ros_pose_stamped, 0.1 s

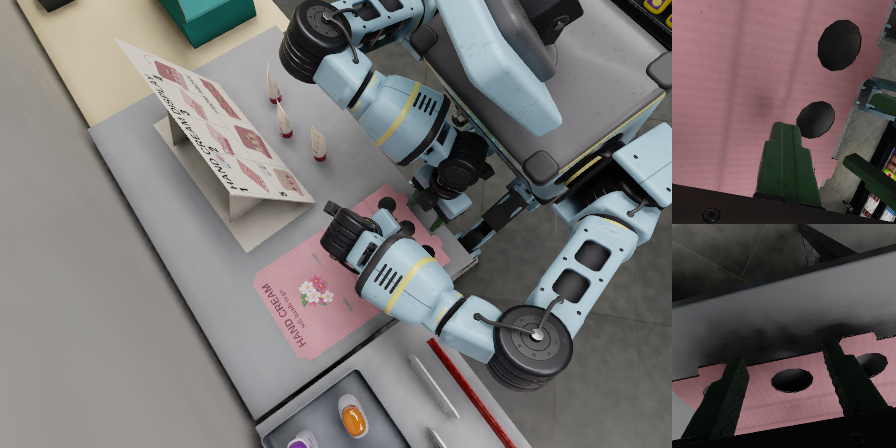R 293 57 60, 17 -1 -99, -2 100 -1, 58. L 389 57 58, -48 0 -88, -88 -2 48, 0. Base. Camera 612 247 920, -16 -30 -94, -84 54 -3
right_pose: {position: {x: 0.2928, y: 0.0570, z: 0.0597}, orientation: {x: -0.009, y: 0.996, z: -0.005, w: 0.085}}
right_gripper: {position: 0.0577}
left_pose: {position: {x: 0.3894, y: 0.0574, z: 0.0581}, orientation: {x: 0.691, y: -0.678, z: -0.178, w: 0.175}}
left_gripper: {position: 0.0000}
base: {forward: 0.0000, left: 0.0000, turn_left: 0.000}

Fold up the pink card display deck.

right_pose: {position: {x: 0.2941, y: 0.0562, z: 0.0286}, orientation: {x: -0.009, y: 0.993, z: -0.004, w: 0.118}}
left_pose: {position: {x: 0.3867, y: 0.0576, z: 0.0470}, orientation: {x: 0.690, y: -0.677, z: -0.182, w: 0.179}}
left_gripper: {position: 0.0013}
base: {forward: 0.0000, left: -0.0001, turn_left: 0.000}
